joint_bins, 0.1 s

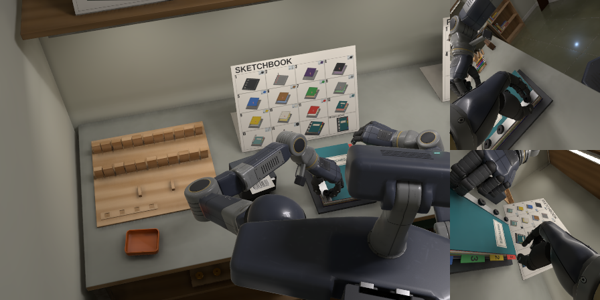R joints 2 49 -19 42 78 -61 -98, 658 27 97, 38 41 -83, 4 89 45, 9, tips 15 30 124, 15 64 126, 6 44 74, -10 40 66, -21 39 60. L joints 47 60 -89 83 90 -63 -55, 480 110 61, 1 -1 -100, -13 99 -1, 23, tips 16 -28 124, 24 -66 125, 6 -65 125, -10 -40 66, -21 -39 60. Torso joints 602. Base. Camera -494 141 1422, 61 18 -77, 23 -97 -4

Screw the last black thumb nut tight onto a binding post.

128 128 128 128 128 128 128 24 128 128 128 128 128 128 128 128 128 128 128 128 128 128 128 136 117 127 144 89 132 178 60 128 128 128 128 128 128 128 128 128 128 128 128 128 128 128 128 128 128 128
